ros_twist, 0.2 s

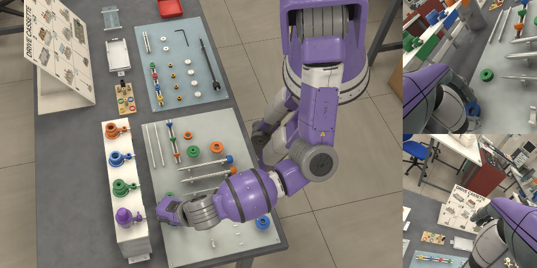R 355 3 479, 0 0 -100, 100 0 0, 96, tips 15 -12 123, 21 106 124, 4 106 125, -13 107 122. L 318 465 16, 0 0 -100, -90 43 0, 23, tips 15 -27 124, 24 -64 125, 7 -66 125, -10 -40 64. Base. Camera 191 944 1141, 6 -57 -82, -99 -11 0

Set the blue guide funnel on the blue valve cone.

right_twist: {linear: {x: 0.000, y: 0.000, z: 0.000}, angular: {x: 0.00, y: 0.00, z: 0.00}}
right_gripper: {position: 0.096}
right_thumb: {thumb_x: 0.000, thumb_y: 0.000, thumb_z: 0.000}
right_index: {index_x: 0.000, index_y: 0.000, index_z: 0.000}
right_middle: {middle_x: 0.000, middle_y: 0.000, middle_z: 0.000}
right_ring: {ring_x: 0.000, ring_y: 0.000, ring_z: 0.000}
left_twist: {linear: {x: 0.007, y: -0.013, z: 0.120}, angular: {x: 0.00, y: 0.00, z: 0.00}}
left_gripper: {position: 0.008}
left_thumb: {thumb_x: 0.000, thumb_y: 0.000, thumb_z: 0.000}
left_index: {index_x: 0.000, index_y: 0.000, index_z: 0.000}
left_middle: {middle_x: -0.002, middle_y: 0.005, middle_z: -0.001}
left_ring: {ring_x: 0.000, ring_y: 0.000, ring_z: -0.014}
cmd_vel: {linear: {x: 0.000, y: 0.000}, angular: {z: 0.00}}
